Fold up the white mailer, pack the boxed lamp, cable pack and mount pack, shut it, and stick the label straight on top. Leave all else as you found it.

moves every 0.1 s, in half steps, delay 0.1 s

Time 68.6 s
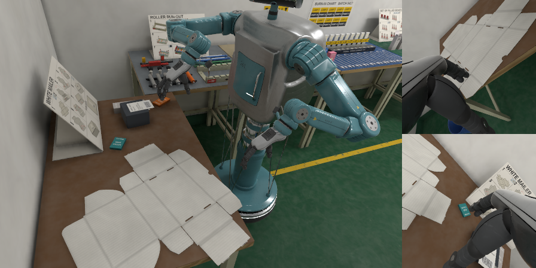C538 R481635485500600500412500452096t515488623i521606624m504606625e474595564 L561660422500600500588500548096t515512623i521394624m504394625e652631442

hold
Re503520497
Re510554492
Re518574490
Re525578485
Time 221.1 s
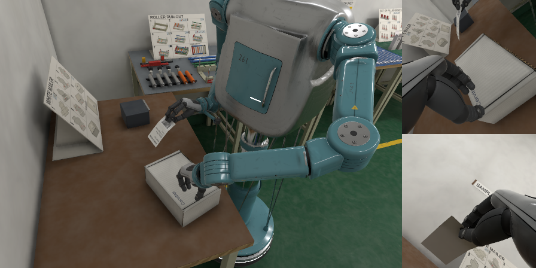C538 R481644450429547448464412470000t516542624i520553625m505552625e535619553 L505655378500600500565500424034t515478624i521429625m505428625e584583356

R539498398504490501500e518528425
R537498400504490501500
R537498400502490501500
R535498403502492501500
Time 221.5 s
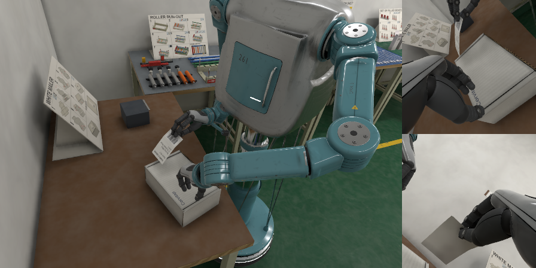C538 R489644428431547444468412466000t516542624i520553625m505552625e539625536 L505655377500600500565500424034t515478624i521429625m505428625e584583356

R530500417503494500500
R523504438503494500500
R513510467
R505514488
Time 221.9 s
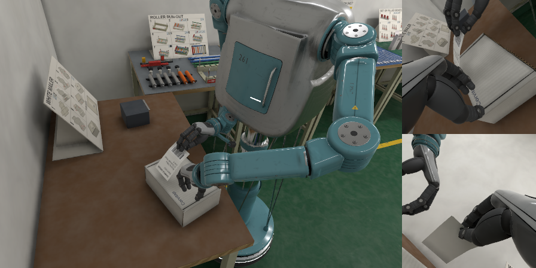C538 R495644412433547442470412463000t516542624i520553625m505552625e541628521 L505655377500600500565500424034t515478624i521429625m505428625e584583356

hold
Rt498511496m499496499
R500500500
hold
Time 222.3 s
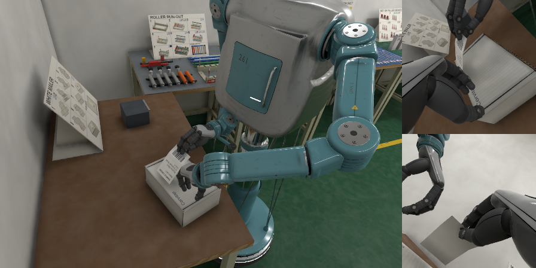C538 R495646412434547442470412463000t515542624i520553625m504553626e540628520 L505655377500600500565500424034t515478624i521429625m505428625e584583356

hold
Re482504503
Re454508504
Re435510504
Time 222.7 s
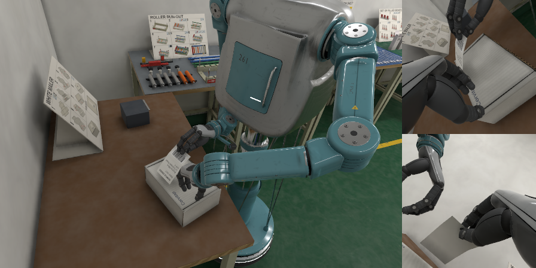C538 R495646412434547442470412463000t515542624i520553625m503552626e539628520 L505655377500600500565500424034t515478624i521429625m505428625e584583356

Re428508500
Re426504496
Re426500491
Re425496485
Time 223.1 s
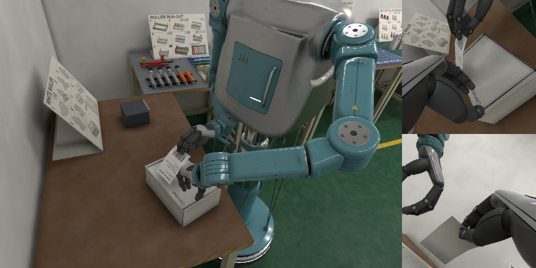C538 R495645412434547442470412463000t515542624i520553625m503552626e525630520 L505655377500600500565500424034t515478624i521429625m505428625e584583356

Re428494479
R498504499e438492477
R501514498500502500500e469496478
R504522498500506500500e500500482
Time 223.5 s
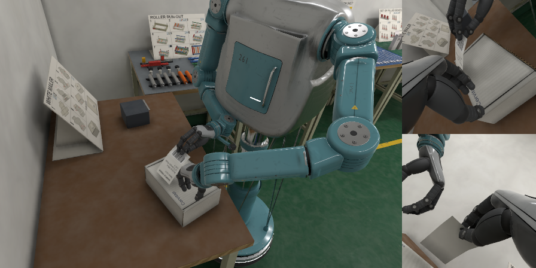C538 R495646412434547442470412463000t515542624i520553625m503552626e510629516 L505655377500600500565500424034t515478624i521429625m505428625e584583356

R507526504
R510528506
R512532511
R515532513 L496502507
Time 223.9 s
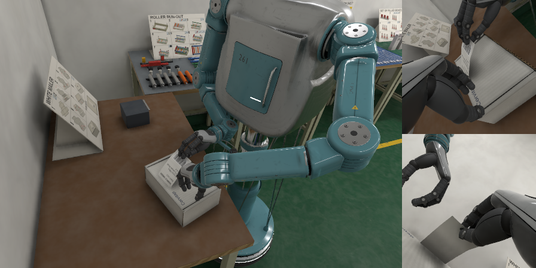C538 R496652413432547444469412464000t515542624i520553625m503552626e511629514 L505655377500600500565500424034t515478624i521429625m505428625e584583356

R516534512 L484506536
R515536510 L470510567
R511534509 L463512582e456506517
R508532509 L462514583
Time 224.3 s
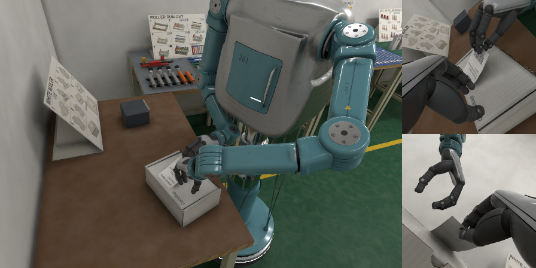C538 R499659415432547443469412464000t515542624i520553625m503552626e514629513 L500656387500600500565500424034t515478624i521429625m505428625e581584358

R506524505 L461512580
R503516503 L464514577
L473516561
Rt498510496m501496497 L483520544
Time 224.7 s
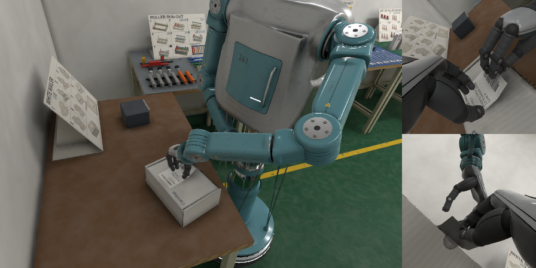C538 R500664416432547443469412464000t515542624i520553625m503552626e515630512 L493659403501600500565500424034t515478624i521429625m505428625e571586363

L490528523
L495534509
L499534502
Rt498507498i500494498m500497499 L499528502
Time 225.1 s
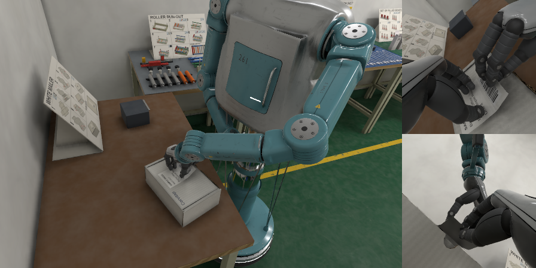C538 R500664416432547444469412464000t515542624i520553625m504553625e515630512 L491665408501600500565500424034t515478624i521429625m505428625e567590368

Rt500502500i500498500m500499500 Li500499500
Rt500501500i500501500m500501500
Rt500500499i500502500m500502500 L504512498
Rt500500499i500503500m500503500 Lm499500501
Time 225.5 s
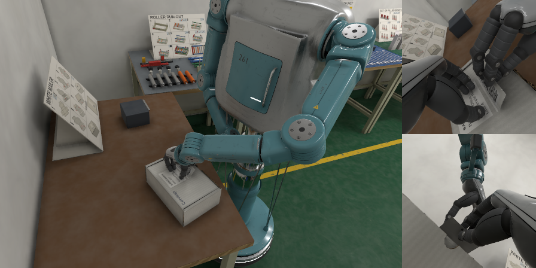C538 R500664416432547444469412464000t515540625i521554625m504553625e515630512 L490667408500600500565500424034t516478624i521429625m505429625e567592369

Rt500499499i500503500m500503500 Lt500497500i500501500
Rt500495499i500507500m500507500 Lt500493499i500504499m500501500
Rt500494499i500505500 Lt500489498i500506499m500502499
Rt500494499
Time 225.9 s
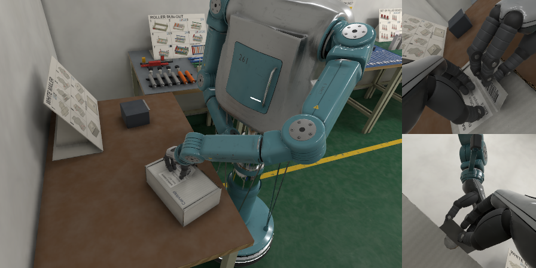C538 R500664416432547444469412464009t515535624i521559625m504559625e515630512 L490667408500600500565500424033t515478624i521432625m504429625e567592369

Rt501496500 Lt500492499m500502500
R500500500 Lt500494499i500499500
Lt500497500i500498501m500500501
Rt501501500 Lt500499500i500497501m500499501
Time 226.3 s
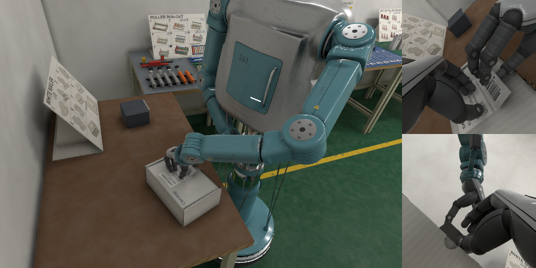C538 R500664416432547444469412464016t515529624i521561625m504561625e515630512 L491667408500600500565500424027t516474623i521434624m504432624e567591369

R502500501 Li500497501m500498501
R505500504t501502500 Lt500500501
R508500507t501503500 Lt500501501
R512498511 Li500496501
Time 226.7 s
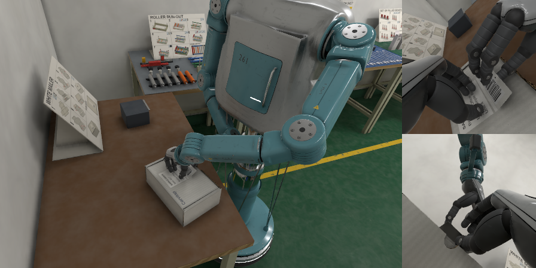C538 R501664416432547444469412464017t515529625i521561625m504561625e516630512 L490667408500600500565500424028t516475624i521433625m504431624e567592369

R518496513t500504500 Lt499501500
R524492518t500504499 Li500498500m500498501
R536488526t500505499e506500521
R540484530t500502498i501503500m500503500 L502508494t498502500
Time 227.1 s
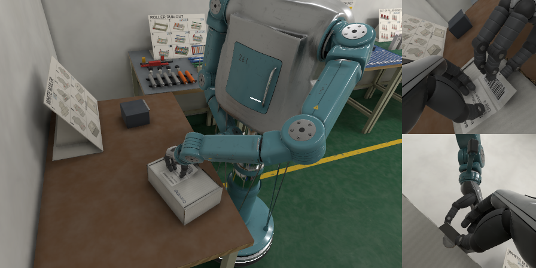C538 R503663419432547444469412464016t516529625i521561625m504561625e517630514 L491667409500600501565500424029t518475624i521431625m504431624e567592369

R533472526t499496498i501509500m500509500 L501494493e498488493
R516462524t499490498i500514500m500514500 L495482490
R492464527t499482498i500517500m500516500 L471480475i500499500
R470470537t499479498i500515500m500515500 L455488463t499501501
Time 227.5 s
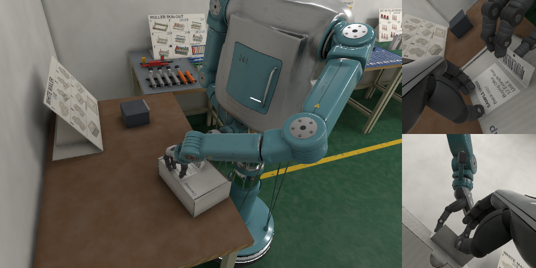C538 R508658424432547444469412464035t515522624i521572625m504572625e517630520 L490664407500600500565500424032t516476624i521430625m504429625e566590368

R450476551t499482498 L468504472
R437478559t499488499 L489516491
R432478563t499495500e442470563 L498520499
R432476565t499501501e440464562 L500518500
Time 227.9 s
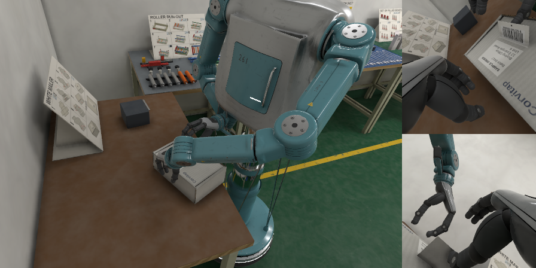C538 R498652435433548443469412463068t516501622i521584625m504584625e509627532 L484666402500600501565500424033t515477625i521429625m504429625e563591371

R430476564t499503501e444460560
R430478564t499504501e449456559 L500500500
R433478564t499504501e450452557 L500484500
R439480558t498504501 L506472505
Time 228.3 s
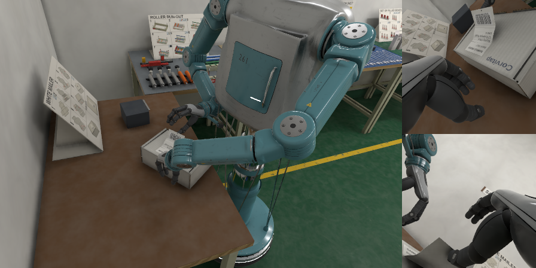C538 R483647449433547443469412463065t516505623i521584625m504585625e497618545 L484667402500600501565500424033t515477625i521429625m504429625e562592372

R463486534 L532472528
R488496511t499504500 L558482549
R502500501 L573498559e538486469
Rt500503500 L567512557
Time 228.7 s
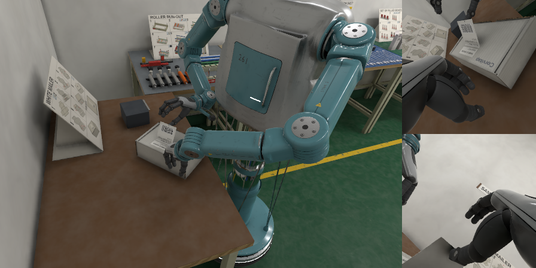C538 R476645455432547443469412464062t514508624i521584625m504585625e491612552 L492662409500600500565500424033t515477625i521429625m504429625e567589367

Rt500503500 L541520536
L514522512
L503522500
L500516500
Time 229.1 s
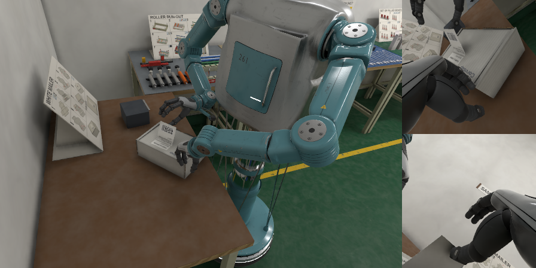C538 R477645455432547444469412464060t514509624i521584625m504585625e491612552 L500666415500600500565500424033t515477625i521429625m504429625e571589365

L500510500
L501502498t500503500i500496501m500497500
L504476495t500508500i500488501m500492500
Rt501501501 L508452488t500513500i500481501m500487500
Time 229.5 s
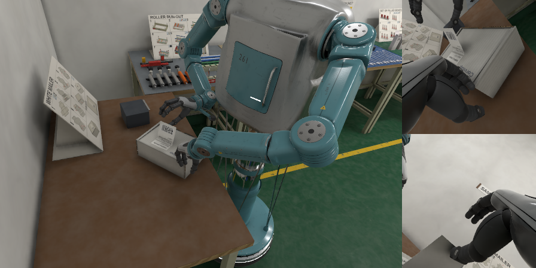C538 R477645455432547444469412464059t514510624i521584625m504585625e492612552 L500666415500600501565500424036t515479625i521428625m504427626e571590365

L518450470i500488500
L532464451i500497500
L548476430e560472462
L558482415e571472464
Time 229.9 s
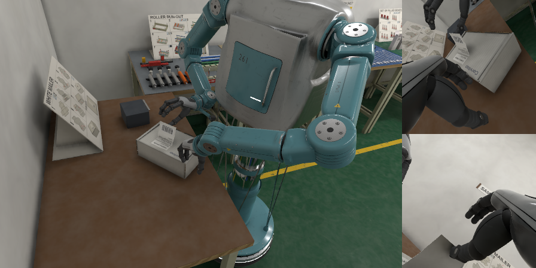C538 R477645455432547443469412464059t515510625i521584625m504585625e491612552 L505657408500600500565500424060t515490625i521415626m504416625e577585360

L564482409
R500500500t500499499 L565480408
L565482408
L564482409
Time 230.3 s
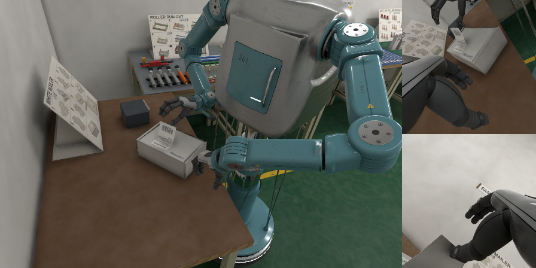C538 R477645455432547443469412464059t515510625i521584625m504585625e491612552 L518653389500600500565500424060t515491625i521415626m504416625e594579353

L564482409
L557484417e555476495
L536492449
hold
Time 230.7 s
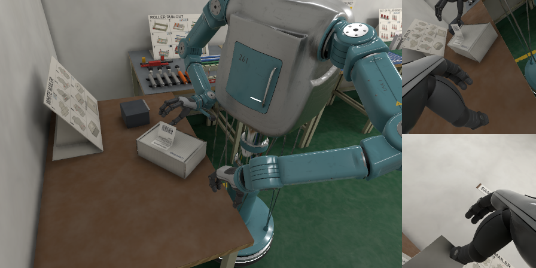C538 R477645455432547444469412464060t515509624i521584625m504585625e491612552 L531650371500600501565501424060t515491625i521416626m504416625e608575351

Rt501500500
L497500500
Li500499500m500501500
R502502504500496500500 L490500523500496500500t500494500i500505500m500506500
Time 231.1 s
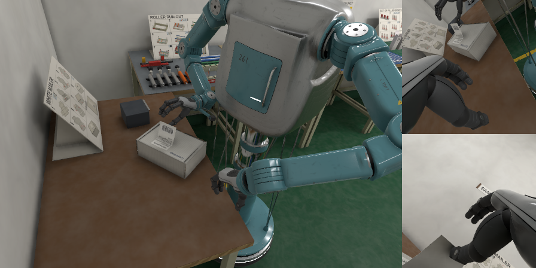C538 R476645455432547444469412464060t515509624i521584625m504585625e491612552 L531650370500600501565500424060t515491625i521416626m504416625e609574351

R505508512497490500500 L474502563501492498500t500489500i500510500m500512500
R508512518496486499500t501500501 L463504590503488497500i500510500m500511500
R508516518496484499500 L461504596503486497500t500497500i500505500m500506500
R508518518496484499500 L461502596504486498500t500496500i500505500m500503500e451508502
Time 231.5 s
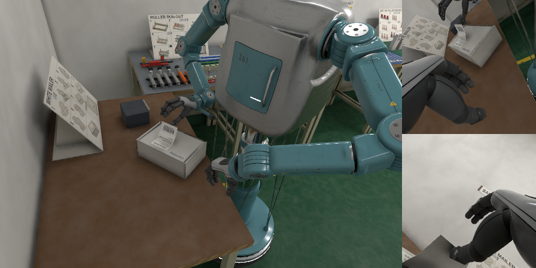C538 R478647457437546438472411463060t515509625i521584625m504585625e490610554 L526650384502600502570500428040t515481625i521425626m504427626e605576351

R508520518496482499500t501500500 L462502597504486498500t500498499i500504499
R508522518494482498500 L462504597504486498500t500493499i500506499m500503499
R507522517494482498500 L462504597504486498500t500498500i500502500m500501500
R507522514496482499500 L464504596504486498500i500499500m500499500
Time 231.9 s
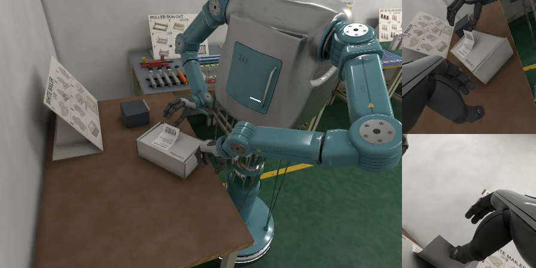C538 R480651461446544428475410463060t515509625i521584625m504585625e488607556 L517651404503600504576500435032t515477624i521431625m504430625e594578353

R505524512496482499500 L462502595503486497500
R504526511496486499500 L461502593503486497500m500499500
R503526508 L461504593504486498500
R502518504500498500500 L456506586504486498500
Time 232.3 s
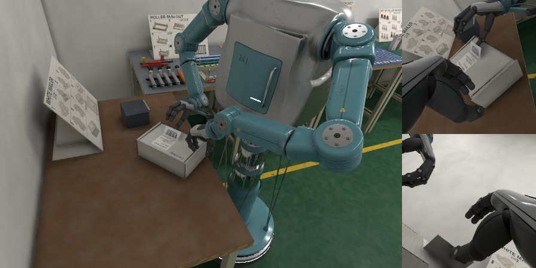C538 R481656463455542421479409463059t515510625i521584625m504585625e487606555 L509652424505600507582500443034t515477625i521429625m504429625e581587359

L445508574504488498500
L433514564503490500500e431522557
Rt501498499 L421516556e426512560
L414518552500498500500
